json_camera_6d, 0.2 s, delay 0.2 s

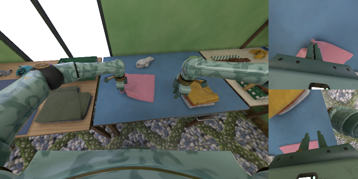R 251 31 547, 0 60 80, -13 80 -59, 28. L -91 0 658, -1 59 81, -11 -81 58, 4. Base. Head 0 54. Camera 1370, 0 -58 -81
{"right": {"position": [0.251, 0.031, 0.547], "rotation": [0.992, 0.104, -0.073, -0.127, 0.795, -0.593], "gripper": 0.028}, "left": {"position": [-0.091, 0.000, 0.658], "rotation": [-0.994, 0.085, -0.071, -0.111, -0.805, 0.582], "gripper": 0.004}, "base": [0.000, 0.000, 0.000], "head": [0.001, 0.949]}

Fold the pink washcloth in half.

{"right": {"position": [0.251, 0.031, 0.547], "rotation": [0.992, 0.104, -0.072, -0.127, 0.796, -0.592], "gripper": 0.028}, "left": {"position": [-0.059, -0.013, 0.666], "rotation": [-0.998, 0.044, -0.040, -0.059, -0.811, 0.582], "gripper": 0.000}, "base": [-0.011, 0.006, 0.046], "head": [0.000, 0.949]}
